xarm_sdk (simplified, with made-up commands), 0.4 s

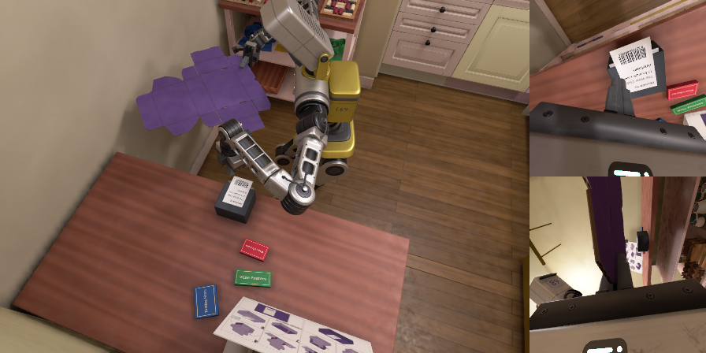R 341 -208 988, 25 96 12, 13 9 -99, 3. L 330 349 1011, 9 10 -99, -64 77 2, 0. Base. Camera 148 989 2059, 5 -51 -86, -100 -5 -3
right.set_servo_cartesian([341.5, -208.2, 987.6, -83.1, -6.1, -15.5])
right.set_gripper_position(21)
left.set_servo_cartesian([330.4, 348.9, 1010.7, 178.8, 7.8, -140.5])
left.set_gripper_position(0)
base.move(0.0, 0.0, 0.0)

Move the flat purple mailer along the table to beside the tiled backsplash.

right.set_servo_cartesian([341.5, -208.4, 987.9, -82.8, -6.2, -15.4])
right.set_gripper_position(0)
left.set_servo_cartesian([329.5, 348.8, 1011.1, 178.9, 7.9, -140.5])
base.move(-25.2, 2.3, -9.4)
